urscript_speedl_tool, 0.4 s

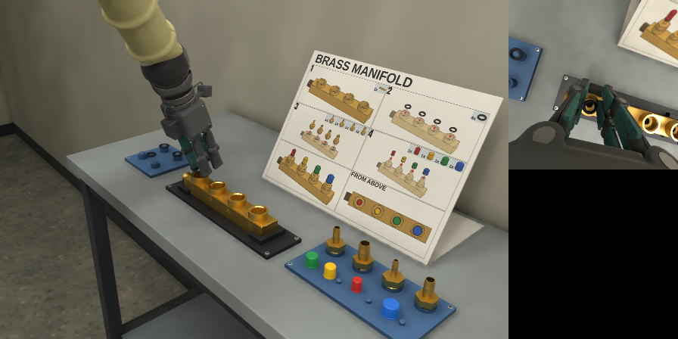R -101 461 958, 25 94 22, 67 0 -75, 24. Camera 537, 0 45 89, 100 0 0

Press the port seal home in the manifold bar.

speedl(in_tool([0.000, 0.000, 0.002, 0.00, 0.00, 0.00]), a=5)
rq_move(174)
